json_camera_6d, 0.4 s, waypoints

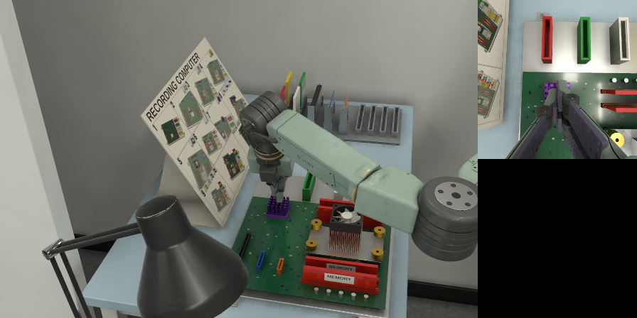R 82 65 1244, 15 58 80, 97 8 -24, 0. Base. Camera 809, -5 -84 -54
{"arm": {"position": [0.082, 0.065, 1.244], "rotation": [0.205, -0.813, 0.545, 0.967, 0.084, -0.239], "gripper": 0.000}, "base": [0.000, 0.000, 0.000]}

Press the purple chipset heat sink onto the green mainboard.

{"arm": {"position": [0.083, 0.077, 1.251], "rotation": [0.199, -0.811, 0.550, 0.970, 0.083, -0.229], "gripper": 0.000}, "base": [0.000, 0.000, 0.000]}
